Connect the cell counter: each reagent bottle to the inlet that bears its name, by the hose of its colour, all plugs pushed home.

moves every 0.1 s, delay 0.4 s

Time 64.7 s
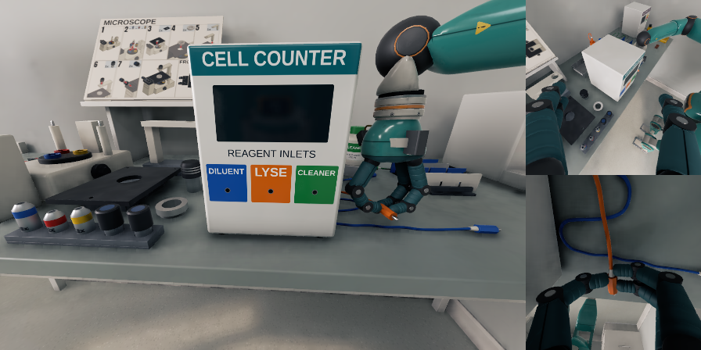C520 R545541318501600491599500517005t500487628i512507631m488510630e607476283 L436445302569557543553500415126t500575645i512426647m488426647e358462236

R500499499499500502500
R499494498497501506500
R499489496495502511500
R498485493493503516500
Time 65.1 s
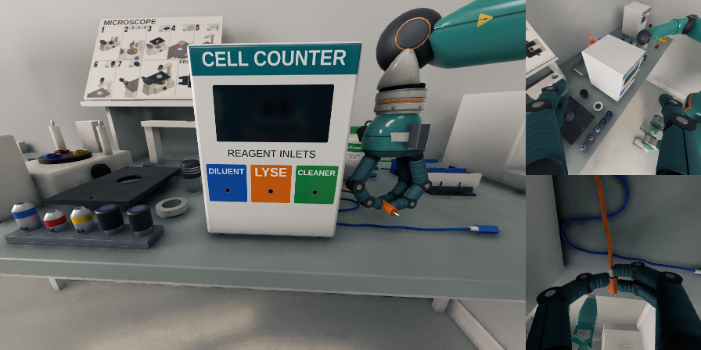C520 R545539319502600491598500517005t500487628i512507631m488510630e607475283 L436445302569557543553500415126t500575645i512426647m488426647e358462236

R497484490491504520500
R496484489489506522500
R495484488488507523500
R494484488487509523500
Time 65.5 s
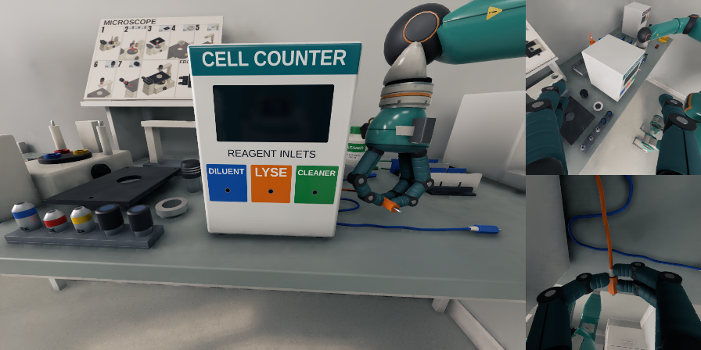C520 R544537317493599486598509516004t500487628i512507631m488510630e609475281 L436445302569557543553500415126t500575645i512426647m488426647e358462236

R493485488487510523500
R493485488487511522500
R493486489486512521500
R492487489485512521500
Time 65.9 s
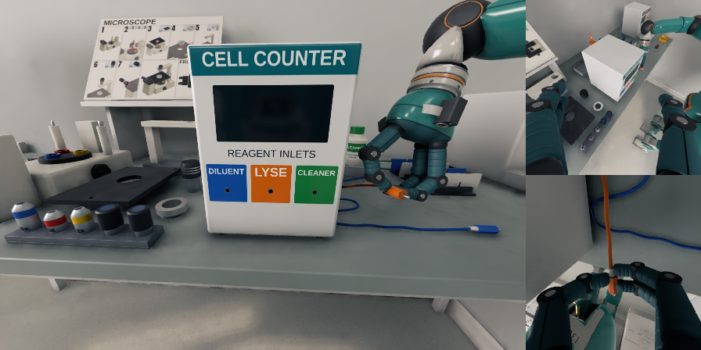C520 R542530312462588473591541504004t500487628i512507631m488510630e617477274 L436445302569557543553500415126t500575645i512426647m488426647e358462236

R491488489485513520500
R491488489485514518500
R491489489484515517500e511508478
R489489489484515517500e510508478
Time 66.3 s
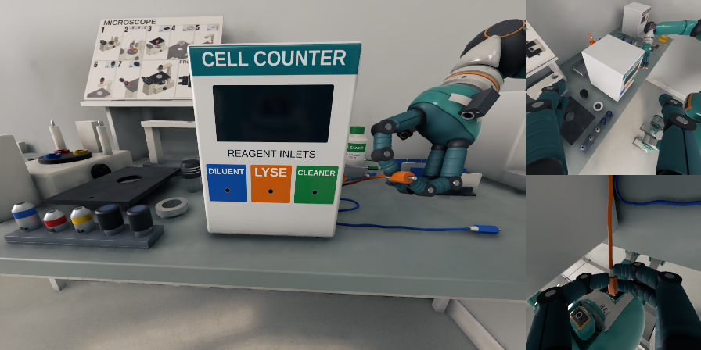C520 R538522307431564467572566479004t500487628i512507631m488510630e622481266 L436445302570557543553500415126t500575645i512426647m488426647e358462236

R488490490484515516500e509510477
R488490490483515515500e508511477
R487491490482516514500e507510476
R486492491481516514500e506511476
